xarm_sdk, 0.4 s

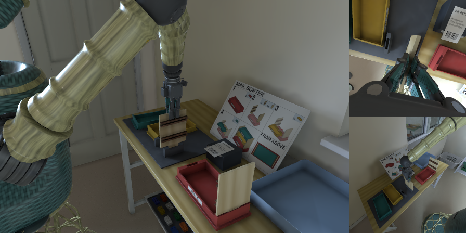R 641 32 1020, 0 0 -100, 2 -100 0, 7. Camera 186 -883 1522, 40 80 -45, 89 -46 -1
arm.set_servo_cartesian([641.2, 32.0, 1019.6, 179.9, 0.0, 1.3])
arm.set_gripper_position(55)

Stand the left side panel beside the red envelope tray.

arm.set_servo_cartesian([641.1, 23.0, 1076.8, 179.8, 0.0, 1.3])
arm.set_gripper_position(0)
